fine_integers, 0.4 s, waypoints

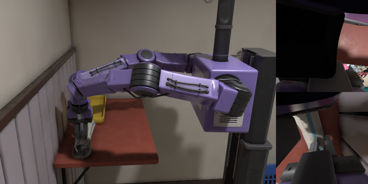R 653 -13 849, 7 9 -99, 99 8 8, 22. L 614 78 848, 1 -8 -100, -100 -8 -1, 22. Base. Camera 351 1021 1356, 3 -95 -31, -100 -3 1
65309,-1256,84936,-21115,-23058,-1829,2164,61434,7814,84750,22718,-20901,1021,2175,0,0,0

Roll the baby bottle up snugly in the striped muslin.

66264,-1179,86685,-21447,-23400,-2357,2168,62473,7841,84347,22712,-20882,1034,2162,0,0,-1
